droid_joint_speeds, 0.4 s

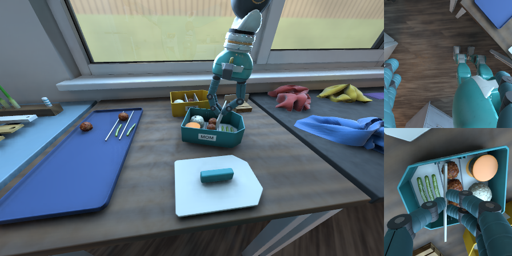R joints 51 97 -59 128 83 -63 23, 340 -358 94, 9 5 -99, 90 42 10, 0, tips 0 -11 146, 12 5 147, -12 3 146. L joints 127 88 -74 121 -50 104 -24, 298 240 424, 0 0 -100, 0 -100 0, 126, tips 0 75 145, 12 -74 147, -12 -74 147. Torso joints 476. Base. Head -46 36. Camera 169 -62 265, 57 -58 -58, -72 -70 0

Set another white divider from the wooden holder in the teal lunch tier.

[-0.01, 0.00, 0.00, -0.02, 0.04, 0.02, -0.31, 1.00, 0.000, 0.000, 0.000, 0.000, -0.001, -0.004, 0.000, 0.000, 0.000, 0.00, 0.00, 0.00, 0.00, 0.00, 0.00, 0.00, 0.00, 0.000, 0.000, 0.000, 0.000, 0.000, 0.000, 0.000, 0.000, 0.000, 0.000, 0.000, 0.000, 0.000, 0.00, 0.00]
